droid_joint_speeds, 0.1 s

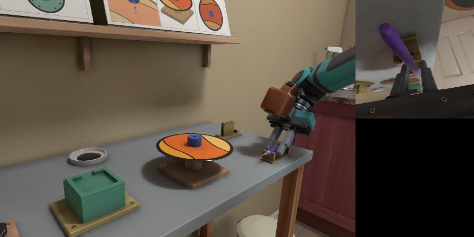R joints 17 -10 125 38 90 -128, 467 21 27, -16 69 -71, -98 -22 0, 21. Camera 38 544 265, 86 -45 -25, -46 -89 2

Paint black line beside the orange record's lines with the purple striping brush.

[0.00, 0.00, 0.00, 0.00, 0.00, 0.00, 1.00]
